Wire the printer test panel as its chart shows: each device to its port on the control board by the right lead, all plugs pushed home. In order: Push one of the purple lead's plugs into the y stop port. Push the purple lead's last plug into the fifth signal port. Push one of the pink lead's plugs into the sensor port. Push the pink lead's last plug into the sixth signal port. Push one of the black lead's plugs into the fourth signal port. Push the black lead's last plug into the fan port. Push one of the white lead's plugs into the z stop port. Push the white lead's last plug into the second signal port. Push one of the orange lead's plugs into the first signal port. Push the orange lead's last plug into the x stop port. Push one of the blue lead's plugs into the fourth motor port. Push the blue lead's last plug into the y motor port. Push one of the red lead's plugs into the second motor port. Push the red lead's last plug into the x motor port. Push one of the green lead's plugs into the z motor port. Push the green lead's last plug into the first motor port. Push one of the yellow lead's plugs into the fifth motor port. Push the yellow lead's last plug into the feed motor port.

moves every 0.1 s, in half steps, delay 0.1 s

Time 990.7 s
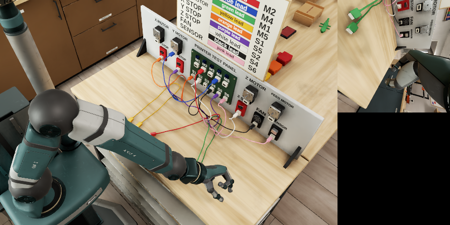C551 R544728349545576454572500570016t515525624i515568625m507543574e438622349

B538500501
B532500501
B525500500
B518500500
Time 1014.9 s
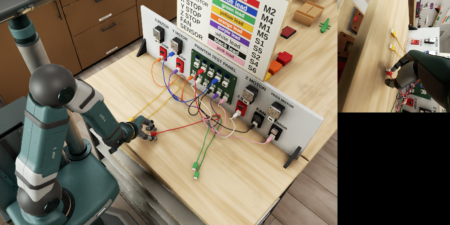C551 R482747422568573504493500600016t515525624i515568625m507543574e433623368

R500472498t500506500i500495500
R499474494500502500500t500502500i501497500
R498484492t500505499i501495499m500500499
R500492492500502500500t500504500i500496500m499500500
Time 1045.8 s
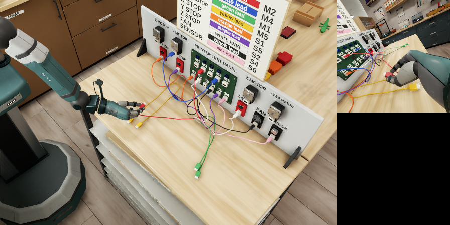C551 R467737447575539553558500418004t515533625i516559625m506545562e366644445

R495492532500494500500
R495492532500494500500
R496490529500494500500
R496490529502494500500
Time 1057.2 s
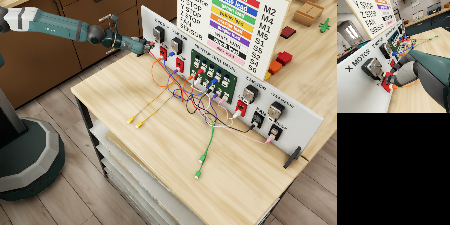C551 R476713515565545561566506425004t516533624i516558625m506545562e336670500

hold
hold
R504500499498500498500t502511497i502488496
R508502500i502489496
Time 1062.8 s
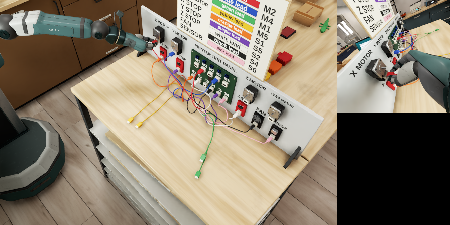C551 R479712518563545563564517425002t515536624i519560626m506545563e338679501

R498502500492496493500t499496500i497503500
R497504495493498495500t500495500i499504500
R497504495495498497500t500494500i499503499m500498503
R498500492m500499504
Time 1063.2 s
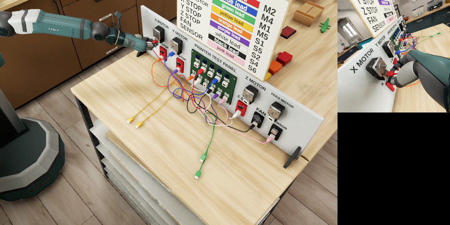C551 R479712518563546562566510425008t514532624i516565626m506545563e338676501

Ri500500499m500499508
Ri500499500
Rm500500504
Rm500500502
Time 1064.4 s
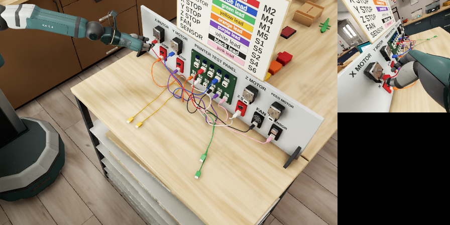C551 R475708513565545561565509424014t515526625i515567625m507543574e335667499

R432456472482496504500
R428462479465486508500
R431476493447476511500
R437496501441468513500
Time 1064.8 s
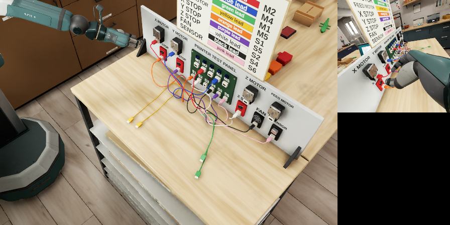C551 R463701508562554557568501426016t515526625i515568625m507544574e325649497

R437510503439466513500
R439526503441464513500
R440536507441464513500
R442542508443462512500
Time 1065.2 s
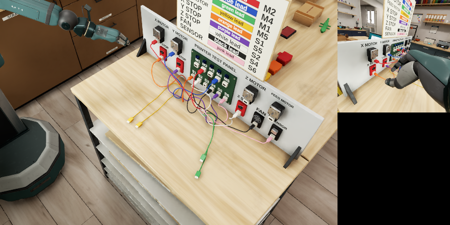C551 R449703507545580540583479449016t515526625i515568625m507544574e317639497

R442542506443460512500
R442542506445458512500
R440542507445458512500
R440540507447456511500
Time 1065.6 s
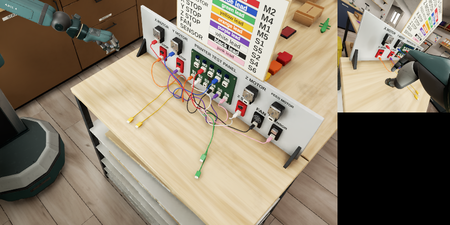C551 R434714507529595511595472490016t515526625i515568625m507544574e312635498

R440538507447454511500
R442536506447454510500
R442538504449452509500
R447534503453456510500
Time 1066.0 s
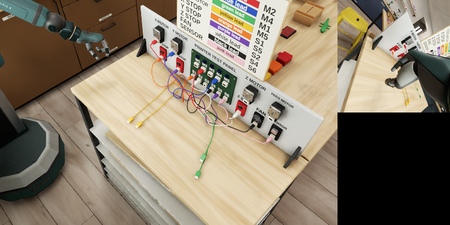C551 R423721507525596485594480527016t515526625i515568625m507544574e308631499

R454530504459460509500
R466520503471470506500
R478514503480480504500
R488508501490490502500
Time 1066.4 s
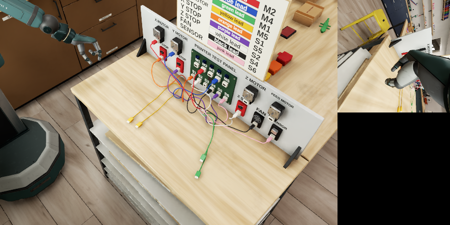C551 R413727507528589464582498558016t515526625i515568625m507544574e305629500

hold
hold
hold
B501500500
B504500500
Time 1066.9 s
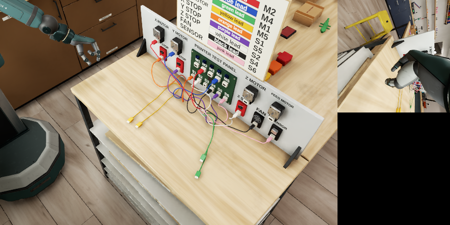C551 R412728507528588462580500560016t515526625i515568625m507544574e305629500

B509500500
B515500500
B521500500
B526500500
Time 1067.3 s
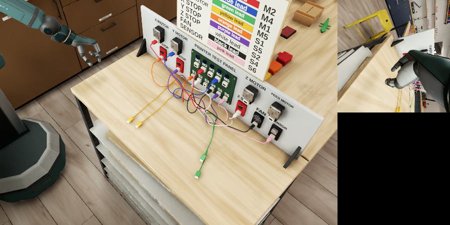C551 R414728504528588462580500560016t515526625i515568625m507544574e307629498

B531500500
B535500500
B540500499
B544500499
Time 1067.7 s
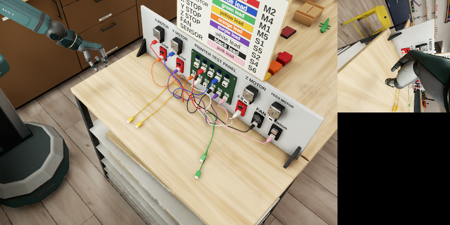C551 R423728495528588462580500560016t515526625i515568625m507544574e316629489

B549500500
B553500500
B557500500
B560500500
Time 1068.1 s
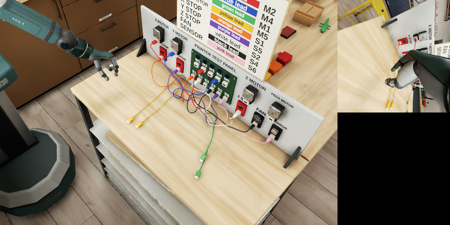C551 R435728483528588462580500560016t515526625i515568625m507544574e330629474

B563500500
B566500499
B569500499
B572500500
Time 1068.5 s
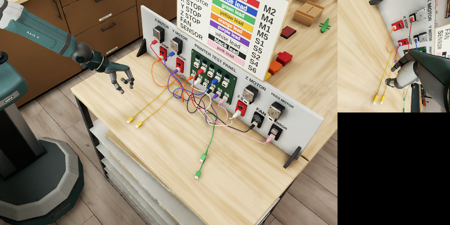C551 R453728464528588462580500560016t515526625i515568625m507544574e348629455

B574500500
B574500500
B576500500
B576500500
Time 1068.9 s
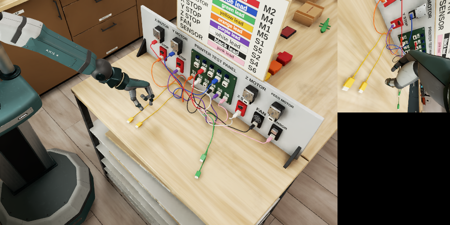C551 R477728439528588462580500560016t515526625i515568625m507544574e369629433

B577500499
B578500499
B578500499
B576500500
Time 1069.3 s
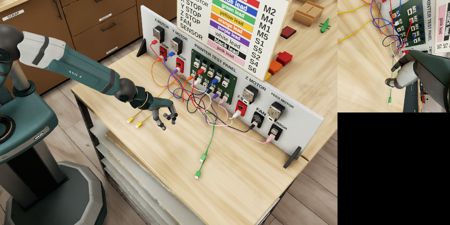C551 R496728419528588462580500559016t515526625i515568625m507544574e392629410

B576500500
B574500500
B572500500
B571500500
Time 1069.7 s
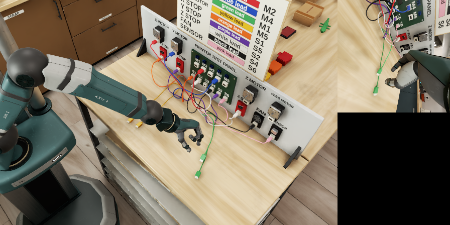C551 R519728395528588462580500559016t515526625i515568625m507544574e414629387

B568500499
B565500499
B562500500
B559500500
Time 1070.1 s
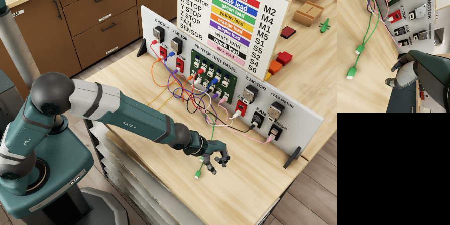C551 R539728374528588462580500559016t515526625i515568625m507544574e434629366

B556500500
B552500500
B548500500
B543500499
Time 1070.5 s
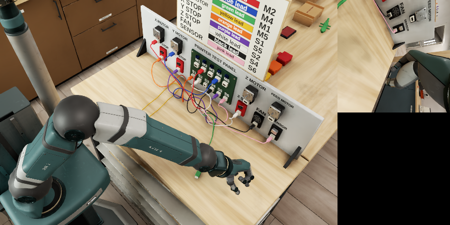C551 R558728354528588462580500559016t515526625i515568625m507544574e450629348

B539500500
B534500500
B529500500
B523500500
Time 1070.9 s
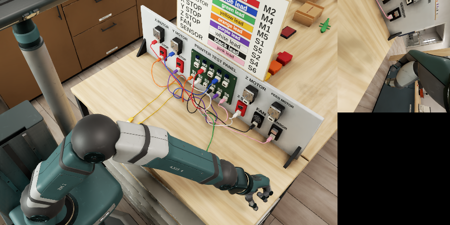C551 R568728343528588462581500559016t515526625i515568625m507544574e462629336

B519500500
B514500500
B508500500
hold
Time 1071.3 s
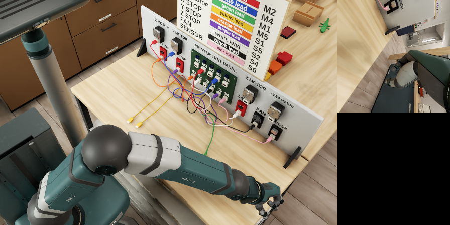C551 R575728336528588462581500559016t515526625i515568625m507544574e468629330

hold
hold
hold
R489500515500498500500t500507500i500495500
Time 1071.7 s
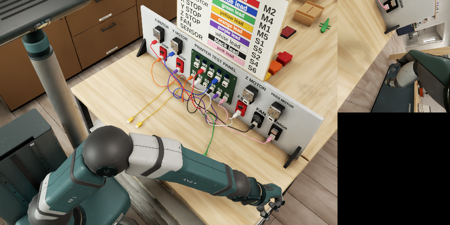C551 R576728336528588462581500559016t515526625i515568625m507544574e468629330

R474502532500494500500
R455504557500488500500i500495500
R439506577500484500500i500496500
R428508591500480500500t500505499i500495499m500500499
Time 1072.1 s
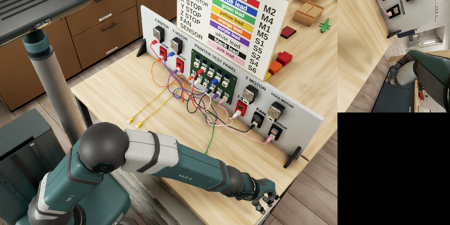C551 R571729342530588464578500563007t515532625i515564626m507544574e465627332

R424510601500478500500t500502500i500497500m499500500
R422512605500476502500t501506498i501494498m500500499
R423512609500476502500t500499500i500501500m500500501
R424512611500474502500t500499500i500501500
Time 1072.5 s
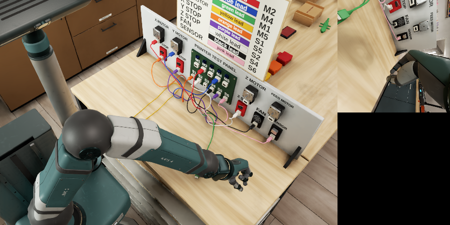C551 R555730361535588468567500574002t515535624i516559625m506544574e457623337

R426514610500474500500
R431514605500474500500
R441514595500478502500
R455510573500484502500
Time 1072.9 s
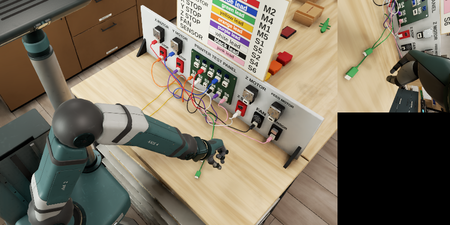C551 R542733380540588474554500584002t515535624i516560625m506544575e452621342

R470506551502488502500
R484504528502494500500
hold
hold
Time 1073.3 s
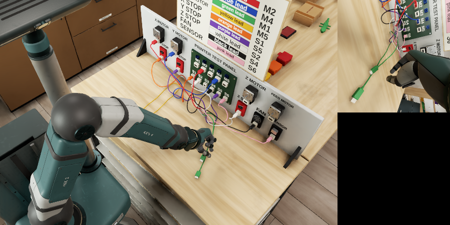C551 R534735393542588479544500590003t515535624i516560625m506544575e451622346

hold
R498508498493494504500
R495518497485490507500
R495528495480486511500
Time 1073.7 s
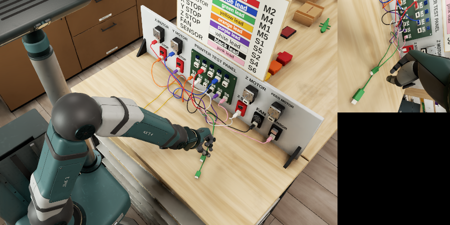C551 R533736394542588478543502590003t515535624i516560625m506544575e451622346

R494534493480484511500
R497534495485488507500
R495532497493494504500
R492524502
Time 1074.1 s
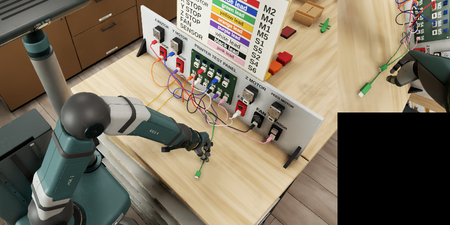C551 R532741392539587471534516593003t515535624i516560625m506544575e455624349

R485516505500498500500
R477506507500496500500
R473502510500494500500
R474500512500494500500
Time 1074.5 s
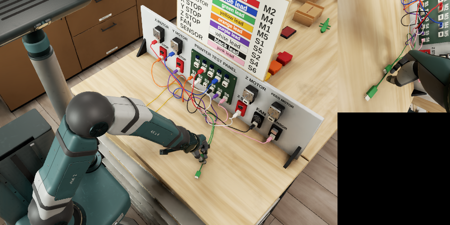C551 R529746393539587470531518593003t515535624i516560625m506544575e456625350

R476500511500496500500
R474500514500494500500
R473502518500494500500
R472502520500492500500
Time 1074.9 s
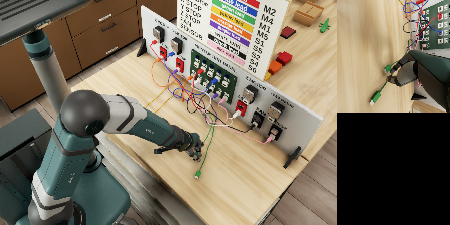C551 R525746395540587472528518594003t515535624i516560625m506544575e453624350

R469502525500492500500
R469502527500492500500
R469502529500492500500
R472502533500490500500
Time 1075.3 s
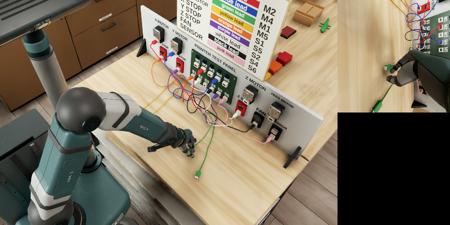C551 R518746400542587475522517596003t515535624i516560625m506544575e451624352

R473500535500490500500
R475500534500490500500
R477500536500492500500i500500501
R479500537500492500500
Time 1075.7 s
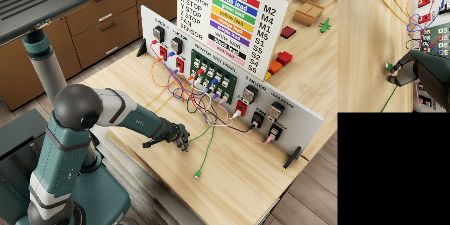C551 R513746407544587478515518597003t515535624i516560625m506544575e449624354

R482500539500492500500
R486500540500492500500
R486500540500492500500
R490500537500492500500
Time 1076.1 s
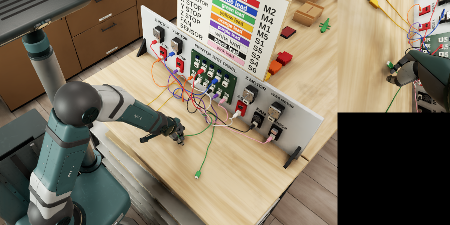C551 R509747414545587480509518598003t515534624i516559626m506544575e449625357

R491500533500494500500
R494500520
Ri500500499
R498500502
